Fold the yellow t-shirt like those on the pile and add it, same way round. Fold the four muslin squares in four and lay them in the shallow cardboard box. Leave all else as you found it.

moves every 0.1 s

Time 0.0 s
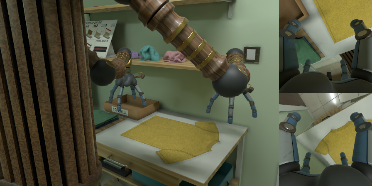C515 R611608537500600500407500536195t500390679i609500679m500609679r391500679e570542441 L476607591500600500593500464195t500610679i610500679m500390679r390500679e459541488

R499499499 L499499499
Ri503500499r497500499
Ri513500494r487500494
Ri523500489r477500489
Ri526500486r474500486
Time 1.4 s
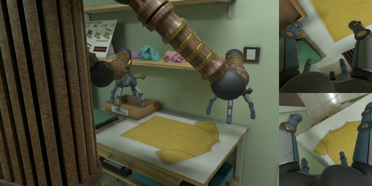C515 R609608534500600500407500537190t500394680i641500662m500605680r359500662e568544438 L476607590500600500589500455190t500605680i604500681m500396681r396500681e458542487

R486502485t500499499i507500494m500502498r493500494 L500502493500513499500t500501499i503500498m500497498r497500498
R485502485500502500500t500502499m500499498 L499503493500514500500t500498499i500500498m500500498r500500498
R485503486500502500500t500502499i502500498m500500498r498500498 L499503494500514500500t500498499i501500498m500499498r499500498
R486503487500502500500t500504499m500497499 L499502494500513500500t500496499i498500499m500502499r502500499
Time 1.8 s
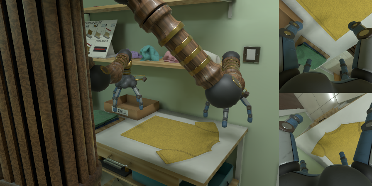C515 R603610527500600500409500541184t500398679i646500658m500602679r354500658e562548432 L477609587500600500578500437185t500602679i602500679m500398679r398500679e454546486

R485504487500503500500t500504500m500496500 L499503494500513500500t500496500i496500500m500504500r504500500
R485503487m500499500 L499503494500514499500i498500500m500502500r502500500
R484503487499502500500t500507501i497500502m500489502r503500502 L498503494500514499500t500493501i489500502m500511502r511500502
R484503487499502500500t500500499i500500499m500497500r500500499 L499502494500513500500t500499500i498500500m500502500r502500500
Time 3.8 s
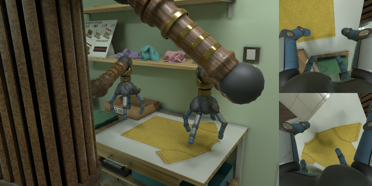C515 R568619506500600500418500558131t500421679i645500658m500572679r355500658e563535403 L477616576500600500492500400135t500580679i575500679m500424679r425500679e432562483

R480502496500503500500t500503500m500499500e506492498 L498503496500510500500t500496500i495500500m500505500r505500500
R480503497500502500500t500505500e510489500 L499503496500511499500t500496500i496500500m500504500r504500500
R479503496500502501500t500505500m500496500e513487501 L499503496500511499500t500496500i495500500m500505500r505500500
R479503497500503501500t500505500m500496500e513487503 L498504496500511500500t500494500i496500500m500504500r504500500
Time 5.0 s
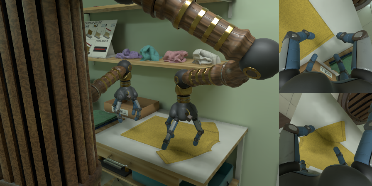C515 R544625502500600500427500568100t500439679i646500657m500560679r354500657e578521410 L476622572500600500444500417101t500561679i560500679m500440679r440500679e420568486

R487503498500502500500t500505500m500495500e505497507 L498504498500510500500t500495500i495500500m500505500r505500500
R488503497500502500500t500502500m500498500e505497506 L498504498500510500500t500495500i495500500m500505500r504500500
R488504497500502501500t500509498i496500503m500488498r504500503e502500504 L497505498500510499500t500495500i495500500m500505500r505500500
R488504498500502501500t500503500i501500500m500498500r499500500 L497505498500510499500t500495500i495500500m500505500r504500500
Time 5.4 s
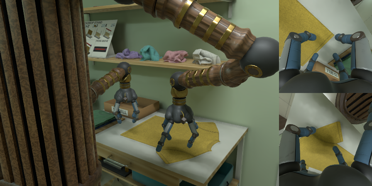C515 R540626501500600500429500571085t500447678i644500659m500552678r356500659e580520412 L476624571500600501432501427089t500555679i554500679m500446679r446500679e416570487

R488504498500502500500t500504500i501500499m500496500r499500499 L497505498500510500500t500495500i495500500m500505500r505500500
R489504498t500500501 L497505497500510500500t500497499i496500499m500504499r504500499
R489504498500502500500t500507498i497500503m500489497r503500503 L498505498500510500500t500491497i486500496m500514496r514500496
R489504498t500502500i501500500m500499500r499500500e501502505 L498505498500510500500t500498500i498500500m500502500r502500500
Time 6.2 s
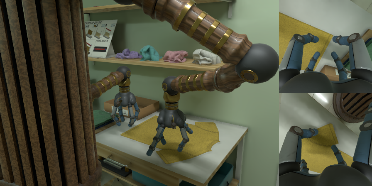C515 R531631500500600500434500575072t500454679i644500659m500546679r356500659e578524414 L475629570500600500412500452069t500545679i544500679m500456679r456500679e408572490

R491504498500502500500t500505500m500495500e501501506 L498506499500510500500t500495500i495500500m500505500r505500500
R491504499500502500500t500505500m500495500e498504503 L499506498500510500500t500495500i495500500m500505500r505500500
R492504499500502500500t500505500m500495500 L498506498500510500500t500495500i495500500m500505500r505500500
R492505499500502500500t500505500m500495500 L497506498500510500500t500495500i496500500m500504500r505500500
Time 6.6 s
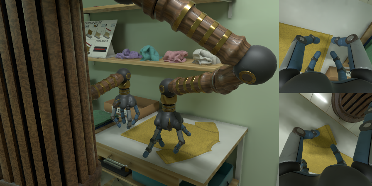C515 R528633499500600500436500577060t500460679i644500660m500540679r356500660e577526416 L475632569500600500406500467057t500539679i538500679m500462679r462500679e406573492

R492505499500502500500t500505500m500495500 L497506499500509500500t500495500i495500500m500505500r505500500
R493504499500502500500t500505500m500495500e502501506 L499506499500510499500t500498499i498500499m500502499r502500499
R494504499t500505500m500495500e504499507 L499506498500509499500t500492497i488500496m500512496r512500496
R496504500500501499500t500501499m500497499e500502504 L498505499500508500500t500498500i498500500m500502500r502500500
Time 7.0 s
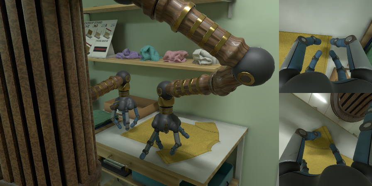C515 R525635499500600500438500578047t500467679i644500660m500534679r356500660e577527418 L474635569500600500402500481043t500532677i531500677m500470677r470500677e403574493

R496503500500502499500t500507497i500500499m500489496r500500499e498503501 L498504499500507500500t500498501i498500501m500502501r502500501
R497502499t500502500i502500498m500498500r498500498 L498503499500505500500t500501501i501500501m500499501r499500501
Rt500503499i502500498m500495498r498500498 Lt500494498i491500497m500509497r509500497
Rt500509496i500500499m500487494r500500499 Lt500498501i499500501m500501501r501500501
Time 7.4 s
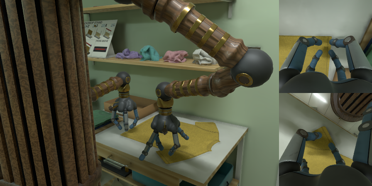C515 R525636499501600500439501579037t500471677i642500662m500528677r359500662e576528418 L474637569500600500401500487037t500529677i527500677m500473677r473500677e402574493

Rt500500501i504500496m500499500r496500496 Lt500497499i496500499m500504499r504500499
Rt500503499i502500498m500495498r498500498 Lt500493497i491500496m500509496r509500496
Rt500493503i507500494m500509504r493500494 Lt500501501i503500501m500497501r497500501
Rt500496502m500507504 Lt500504502
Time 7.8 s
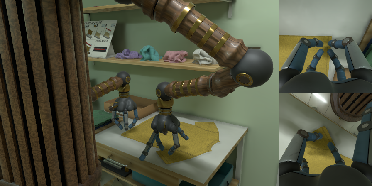C515 R525636499500600500439501579035t500471677i641500662m500526676r359500662e576528418 L474637569500600500401500487033t500527678i525500677m500475677r475500677e402574493

R498499500i505500496r493500493
R497499499i504500497r496500496 L498499499
Rr497500497
Rr495500496
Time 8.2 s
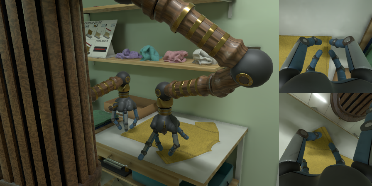C515 R524636499501600500439501579041t500469679i645500658m500530679r357500660e576528418 L474636569500600500401500487041t500531679i530500679m500470679r470500679e402574493

L499499499
R499499500r498500498
L499500499
R499501500 L499502499
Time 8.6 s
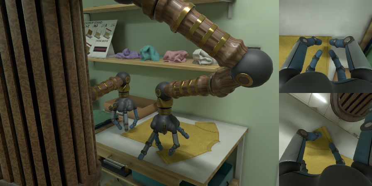C515 R524636499500600500439500579041t500469679i645500658m500530679r354500658e576528418 L474637569500600500401500487042t500531679i530500679m500470679r470500679e402574493

R499504500 L499504499
R499507500 L500506500
R498508500 L500508500
R498508500 L501508499
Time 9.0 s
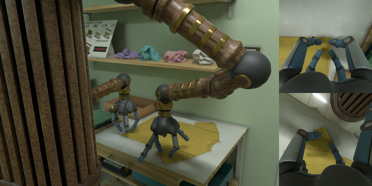C515 R524640499500600500439500579041t500469679i645500658m500530679r354500658e575529419 L474640569500600500401500487042t500531679i530500679m500470679r470500679e402574494

R499508500 L500508499e504500497
R499507500 L500507499
R499506500 L500506499
R499505500 L500505500
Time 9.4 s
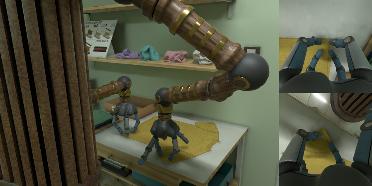C515 R524643500500600500439501579041t500469679i645500658m500530679r354500658e575531420 L475643569500600500401500487042t500531679i530500679m500470679r470500679e403574493

R499503500 L499503500
hold
hold
hold
R499500499 L499500499
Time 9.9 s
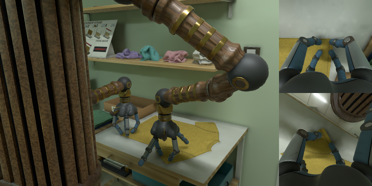C515 R524644500500600500439500579041t500469679i645500658m500530679r354500658e575531420 L475644569500600500401500487042t500531679i530500679m500470679r470500679e403574493

L499501499
L499502499
R499500500 L499502500
R499501500 L499502500
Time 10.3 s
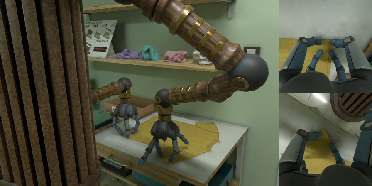C515 R524644500500600500439501579041t500469679i645500658m500530679r354500658e574531420 L475645569500600500401500487041t500531679i530500679m500470679r470500679e403574493

L499502499
R498500499
hold
R499500500
hold
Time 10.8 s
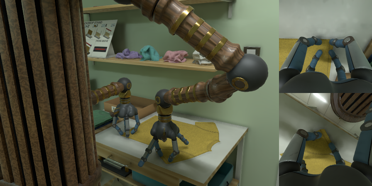C515 R524645500500600500439500579041t500469679i645500658m500530679r354500658e574532420 L475645569500600500401500487041t500531679i530500679m500470678r470500679e403574493

Lm500499501
Lr499500501
hold
R499500499m500501500 Lm500498501
R499501499
L499502500
Lt500500501
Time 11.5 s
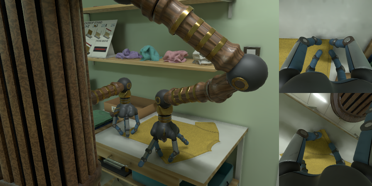C515 R524645500500600500439500579041t500469679i645500658m500530679r354500658e574532420 L475645569500600500401500487041t500531679i530500679m500470679r470500679e403574493

R499501500 Lr498499500
Lm500497501
hold
R499502499 L499501499
Rm500502501 Lt500501500m499497501
Lt500499500m499498501
R499501500t500502499m500498499 Lt500498499i498500499m500501499r501500499
Rt500507497i498500502m500490496r505500504 L498502499t500494498i494500498m500506498r506500498
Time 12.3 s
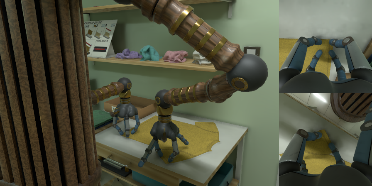C515 R524645500500600500439500579040t500470678i645500658m500530678r354500658e574532420 L475645569500600500401500487040t500529679i530500678m500470678r469500678e403574493

Rt500511495i494500505m500483492r507500506 Lt500492497i489500496m500511496r511500496
Rt500511495i490500508m500484492r508500506 Lt500493497i489500496m500511496r511500496
R499500499i491500507m500490495r508500506 Li493500497
R499500499t500502500i492500506m500498500r508500506 L499500500t500499500i499500500m500501500r501500500
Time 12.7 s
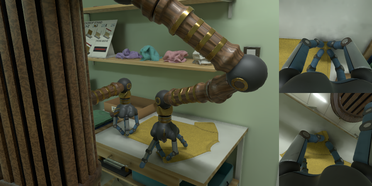C515 R524646500500600500439500579011t500482673i636500666m500513670r363500665e574532420 L475646569500600500401500487021t500521675i519500674m500481674r480500674e403574493

R499500499t500498502i492500505m500504503r508500505 L499501499t500502502i503500502m500497502r497500502
R499501500t500496503i492500505m500506505r508500505 L499501499i505500503m500495503r495500503
Rt500496503i493500504m500507505r508500505 L499502499t500503502
Ri495500503r508500504
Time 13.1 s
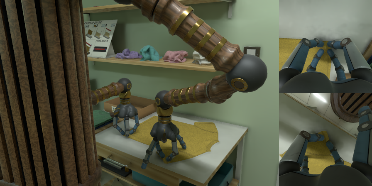C515 R524646500500600500439501579017t500480675i627500672m500518674r373500671e574532420 L475646569500600500401500487023t500521676i522500676m500478676r477500676e403574493

R500501499t500497503i499500500m500504503r502500501 Li504500502m500496502r497500502
R500502499t500496503i504500497m500504503r495500497 L499502500t500503502r496500502
Ri508500495m500505503r490500494 Lm500496502
Ri509500494r490500494
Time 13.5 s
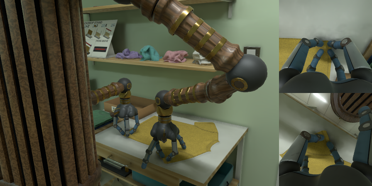C515 R524646500500600500439500579018t500481676i629500670m500519676r371500670e574532420 L475645569500600500401500487025t500522677i523500677m500477677r476500677e403574493

R499501499i508500495r492500495 Lt500503502
Rt500495503i509500494r491500494 L498502499i504500502m500496502r497500502
Ri510500492m500505503r490500492 Lt500502501i502500501m500498501r499500501
Rt500495503i508500493m500505503r491500493 Lt500498500i497500499m500503499r504500499
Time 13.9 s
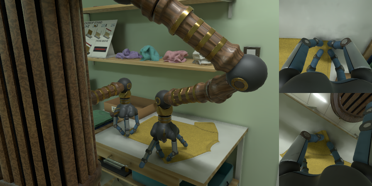C515 R524646500501600500439500579020t500480676i642500662m500520676r360500662e574532420 L475645569500600500401500487026t500522677i524500677m500476677r475500678e403574493

Rt500494503m500506503 L498502500t500495498i492500497m500508497r508500497
Rt500495503m500506503 Lr507500497
Rt500498501m500502501 Lt500493496i488500494m500511494r511500494
R500501499t500501500i502500498m500497499r503500502 Lm500508496
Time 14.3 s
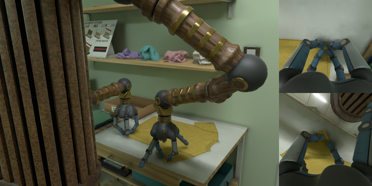C515 R524645500501600500439501579021t500479677i641500662m500520677r354500658e574532420 L475646569500600500401500487013t500517675i515500674m500484674r483500674e403574493

Rt500504498i498500502m500492496r507500506 L499501499t500497499i495500498m500505498r506500498
Rt500504498i494500505r508500506 Li498500499m500502499r503500499
R499501500i493500505m500495498r508500506 L499501499i498500500m500502500
Ri493500505m500499500r508500506 Lt500500501i499500500m500501500r501500499
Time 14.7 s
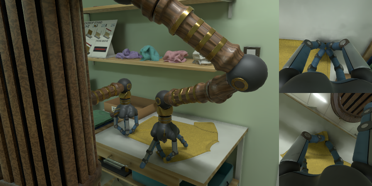C515 R524646500501600500439501579010t500483675i636500666m500513673r363500665e574532420 L475646569500600500401500487009t500515674i513500673m500486673r485500674e403574493

Rt500499501i495500504m500501501r508500505 Lt500501501i501500501m500499501r499500501
R499501500i494500504m500502502r508500505 Lt500502502i502500502m500498502r498500502
Rt500498502m500503502r508500505 Lt500503502i504500502m500496502r497500502
R499501499t500497502i499500500m500503502r508500504 Lt500504502i505500502m500496502r496500502
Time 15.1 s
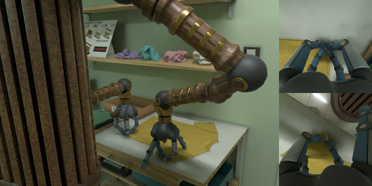C515 R524646500501600500439501579011t500484675i628500671m500514675r372500671e574532420 L475646569500600500401500487011t500515675i515500675m500484675r484500675e403574493

R499502499t500496502i502500498m500504502r503500502 Lt500504502i505500502m500496502r496500502
Rt500496503i504500497m500505503r496500498 Lt500504503i504500503m500496503r496500503
Rt500499501i501500499m500500501r494500497 Lt500501501i499500500m500501500r501500500
R499501500t500502500i496500502m500496498r501500500 Lt500497499i494500497m500506497r505500497
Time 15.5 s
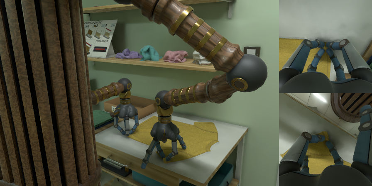C515 R524646500501600500439501579011t500484675i630500669m500515675r372500671e574532420 L475646569500600500401500487014t500516676i517500676m500483676r482500676e403574493

Rt500507497i494500503m500489494r504500502 Lt500492496i487500493m500513493r512500493
Rt500508496i492500504m500487492r507500504 L499501500t500491495i486500492m500514492r514500492
Rt500511494i493500504m500483489r506500503 Lt500487492i479500487m500521487r521500487
R499500499i493500504r506500503 L498501499t500486491i478500485m500521485r522500486
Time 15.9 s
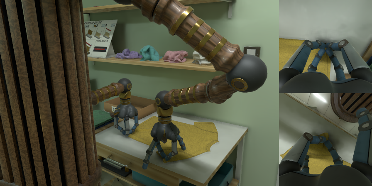C515 R524646500501600500439501579000t500489673i622500674m500508672r378500674e574532420 L475646569500600500401500487006t500513674i513500674m500487674r487500674e403574493

Ri495500503m500486491r505500502 Lm500521486
R498501499i496500502r504500502 Lt500487492i479500486r521500487
Rt500508496m500487492 Lm499520487r520500487
Rt500507496m500489493r503500502 Li480500486
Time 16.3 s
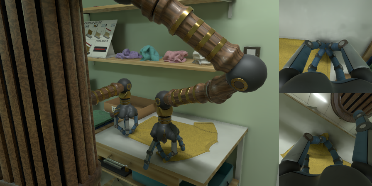C515 R524646500501600500439501579000t500490674i617500677m500508672r382500676e574532420 L475646569500600500401500487005t500512674i513500674m501487674r487500674e403574493

Rt500506497i499500500m500489494 Lt500488493i480500487m499519488r519500488
R499502499500500501500m500490494 Li481500488
Rt500510494m500484490 L499502500t500486491i477500485m499522485r522500485
R499501499m500484489 Lt500485490i476500483m499523484r523500484
Rt500513492m500480486 L499501499
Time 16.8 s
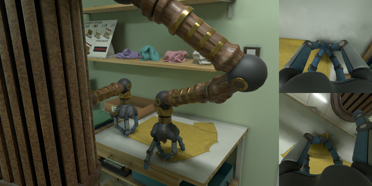C515 R524646500500600500439500579000t500490674i616500677m500508673r382500676e574532420 L475646569500600500401500487005t500512675i513500674m500487674r487500674e403574493

Rt500514491m500480485
Rm500479485r503500501
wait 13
R499498499 L499498500
R498494499 L498494499
